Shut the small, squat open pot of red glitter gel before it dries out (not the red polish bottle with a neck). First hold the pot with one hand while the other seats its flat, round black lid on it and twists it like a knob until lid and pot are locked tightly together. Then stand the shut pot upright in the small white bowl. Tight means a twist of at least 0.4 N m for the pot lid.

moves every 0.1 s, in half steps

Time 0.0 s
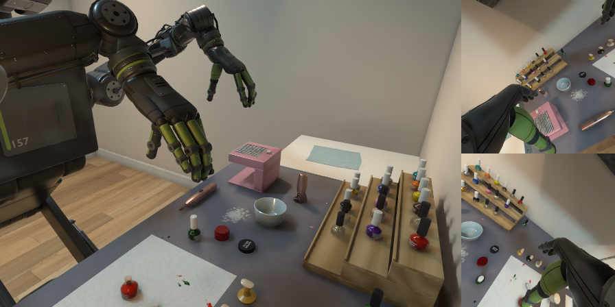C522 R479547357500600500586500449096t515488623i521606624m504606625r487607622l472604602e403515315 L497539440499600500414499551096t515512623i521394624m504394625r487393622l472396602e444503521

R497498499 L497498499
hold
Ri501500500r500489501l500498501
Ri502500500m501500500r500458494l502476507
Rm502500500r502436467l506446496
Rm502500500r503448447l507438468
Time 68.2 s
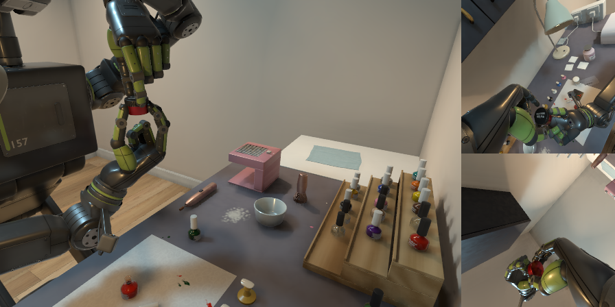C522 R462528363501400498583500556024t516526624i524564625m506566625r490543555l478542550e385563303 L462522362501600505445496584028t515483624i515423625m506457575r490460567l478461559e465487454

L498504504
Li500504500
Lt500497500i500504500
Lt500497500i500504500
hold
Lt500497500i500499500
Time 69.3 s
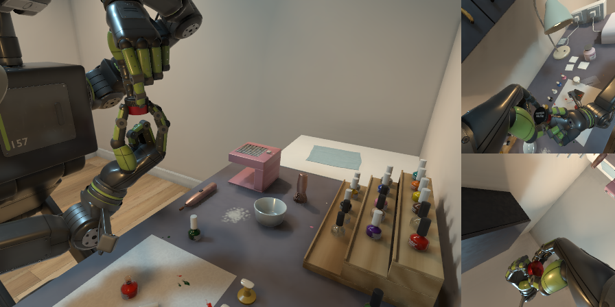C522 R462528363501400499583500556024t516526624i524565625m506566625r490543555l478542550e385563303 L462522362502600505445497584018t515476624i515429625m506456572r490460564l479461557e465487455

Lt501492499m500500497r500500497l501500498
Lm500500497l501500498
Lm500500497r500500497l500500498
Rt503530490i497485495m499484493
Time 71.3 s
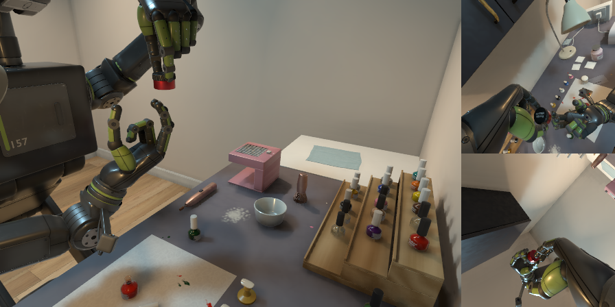C522 R462528363501400499583500556049t515515624i524579625m506579625r490540565l479538559e385563303 L475514370501600504445497584018t515476624i515429626m506456567r490459559l479460554e466488461

Rr500500501 L589536553e528544551
L583548550e524546549
L578558546t500494499m500500501r500500501l500500501e523548547
L573564542497500499500e521548544
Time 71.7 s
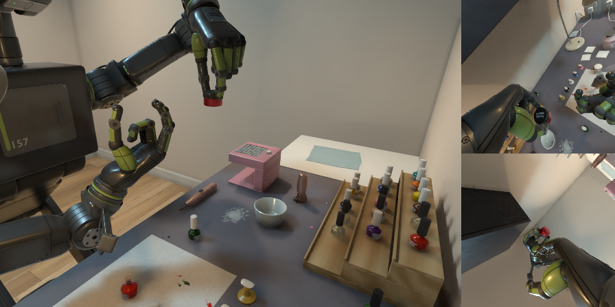C522 R462528363501400499583500556049t515515624i524579625m506579625r490540566l478539560e385563303 L493524380501600503445498584018t515476624i515429626m506456567r490459560l479460554e472498472

L570570542
L569574540
L568574538
L565574538497500499500
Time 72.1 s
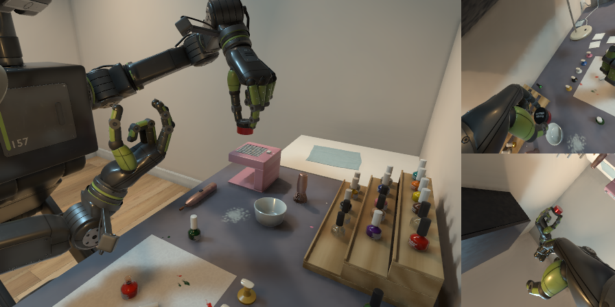C522 R462528363501400499583500556049t515515624i524579625m506579625r490540566l478539560e385563303 L509540389501600502446499584018t515476624i515429626m506456568r490459560l478460555e475509480

L558580535
L553586531e506542523
L544594525e504538519
L535598519497498499500e506542513
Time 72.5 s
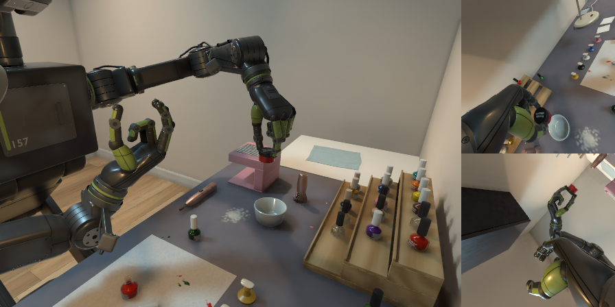C522 R463528363501400499583500556049t515515624i524579625m506579625r490540566l478539560e385563303 L521559396501600500446500584018t515476624i515429626m506456568r490459560l478460555e477518485

L523602513t499495499e505542511
L513598508500500500500
L504582502
L500562500t500495499
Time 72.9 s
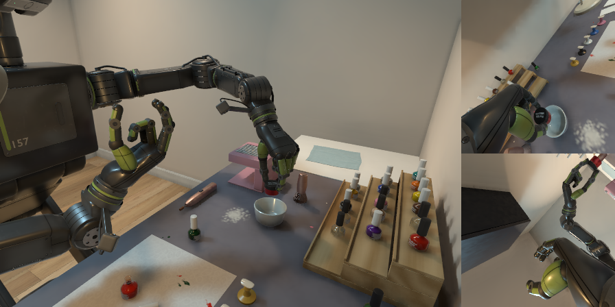C522 R463528363501400499583500556049t515515624i524579625m506579625r490540566l478539560e385563303 L524578398500600500446500584018t514476624i515429626m506456568r490459560l478460555e478527486

L497532499t501495499
hold
hold
hold
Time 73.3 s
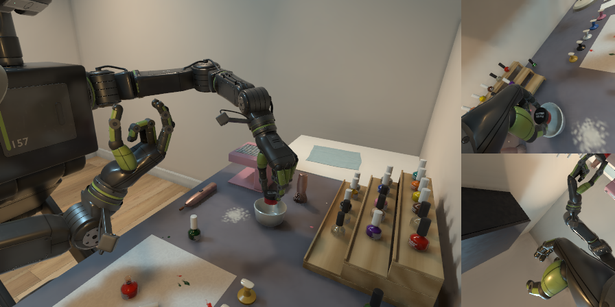C522 R462528363501400499583500556049t515515624i524579625m506579625r490540566l478539560e385563303 L525585398500600500446500584018t515476624i515429626m506456568r490459560l478460555e478529486

hold
L496496498
hold
L498496497
hold
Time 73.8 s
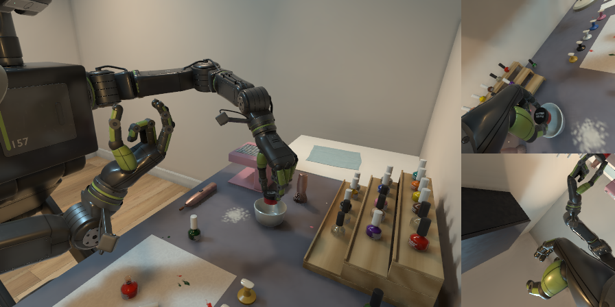C522 R462528363501400499583500556049t515515624i524579625m506579625r490540566l478539560e385563303 L524584397500600500446500584018t515476624i515429626m506456568r490459560l478460555e478529486

hold
hold
L497514502
L497530502
